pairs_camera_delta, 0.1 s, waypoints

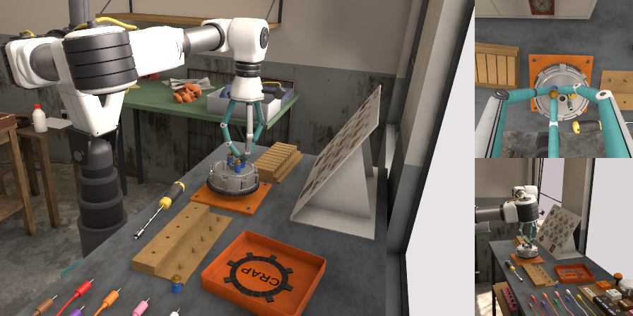R 16 -9 954, -4 92 40, -76 23 -61, 17, tips 0 -15 200, 13 7 199, -13 7 200. Base. Camera 482, 4 -92 -40

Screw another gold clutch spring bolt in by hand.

position x=+0 y=+1 z=+1 rotation rx=+0.4 ry=-5.3 rz=-2.3 thumb thumb_x=+0 thumb_y=+1 thumb_z=+0 index index_x=+0 index_y=+0 index_z=+0 middle middle_x=+0 middle_y=+0 middle_z=+0 | base forward=+0 left=+0 turn_left=+0.0
